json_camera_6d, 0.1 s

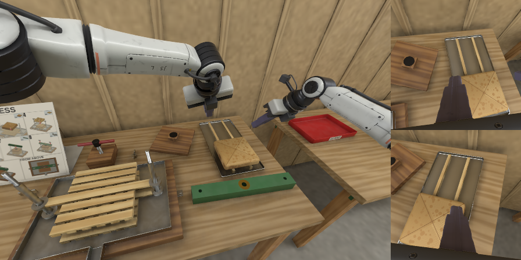R 255 -24 669, -36 37 86, 91 -7 42, 0. L 49 -63 572, 10 29 95, 97 -25 -3, 0. Base. Head 0 38. Camera 1298, 0 -79 -62
{"right": {"position": [0.255, -0.024, 0.669], "rotation": [-0.216, -0.927, 0.306, 0.906, -0.074, 0.417], "gripper": 0.000}, "left": {"position": [0.049, -0.063, 0.572], "rotation": [-0.226, -0.925, 0.306, 0.969, -0.245, -0.026], "gripper": 0.000}, "base": [0.000, 0.000, 0.000], "head": [0.002, 0.662]}

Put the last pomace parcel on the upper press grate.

{"right": {"position": [0.269, 0.018, 0.691], "rotation": [-0.202, -0.929, 0.309, 0.912, -0.064, 0.405], "gripper": 0.000}, "left": {"position": [0.059, -0.022, 0.601], "rotation": [-0.214, -0.927, 0.308, 0.971, -0.237, -0.038], "gripper": 0.000}, "base": [0.000, 0.000, 0.000], "head": [0.001, 0.663]}
